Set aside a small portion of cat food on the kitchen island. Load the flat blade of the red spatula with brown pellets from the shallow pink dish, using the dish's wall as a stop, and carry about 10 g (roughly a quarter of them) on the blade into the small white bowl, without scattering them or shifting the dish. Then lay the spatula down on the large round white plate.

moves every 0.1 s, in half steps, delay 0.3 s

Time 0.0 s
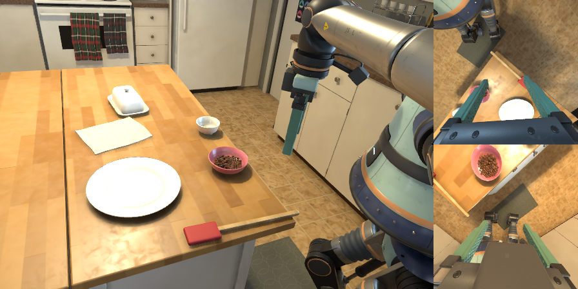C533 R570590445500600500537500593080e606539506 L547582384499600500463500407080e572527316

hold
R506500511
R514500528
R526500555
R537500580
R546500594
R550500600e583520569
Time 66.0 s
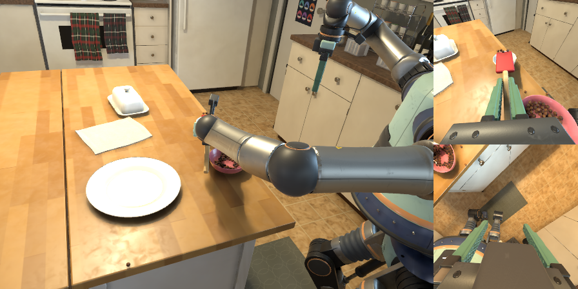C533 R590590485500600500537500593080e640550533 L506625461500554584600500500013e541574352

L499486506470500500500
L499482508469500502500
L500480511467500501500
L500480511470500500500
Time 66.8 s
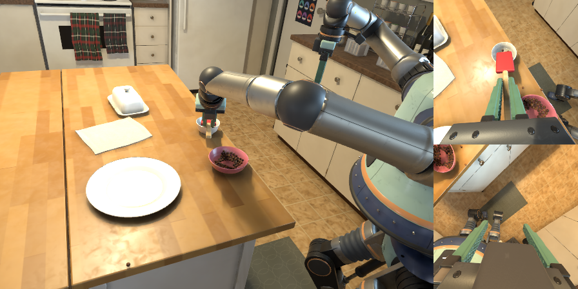C533 R590590485500600500537500593080e640550533 L506619464500584554600500501013e545556373

hold
hold
hold
L500490500498500499500
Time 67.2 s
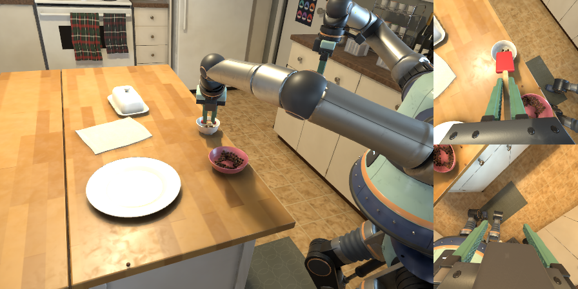C533 R590590485500600500537500593080e640550533 L506617465500588547600500501013e547554380

L500480500496500500500
L502466495488502501500
L502458486484506502500
L506460467481512503500e514468513
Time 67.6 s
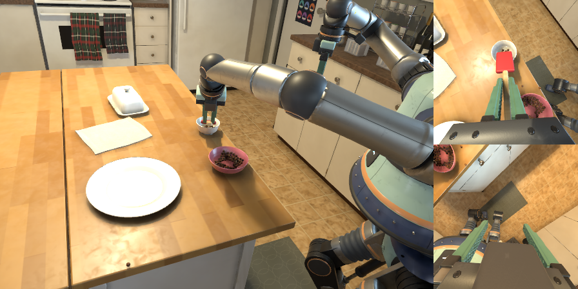C533 R590590485500600500537500593080e640550533 L506617465500589546600500501013e547554380

L508468451479518504500
L513476436476522505500
L513484429476524505500
L516488428476524505500
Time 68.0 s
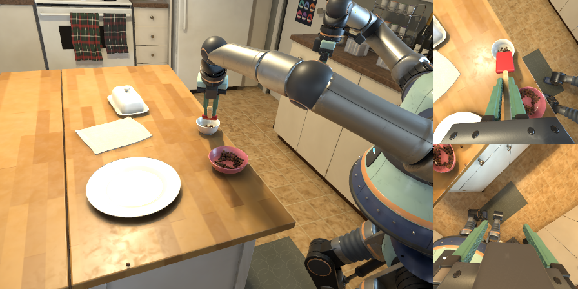C533 R590590485500600500537500593080e640550533 L507608460501594535600501494013e550547383

L519488427476526505500
L520488430476526505500e502476466
L520488430476526505500e500480465
L520492439476524505500
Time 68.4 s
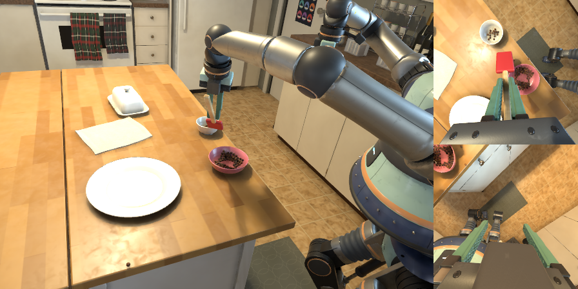C533 R590590485501600500537500593080e640550533 L509605447501598520598503479013e551542378

L519498452475520507500
L517510470475514507500
L516518489477508507500
L510518502484504506500
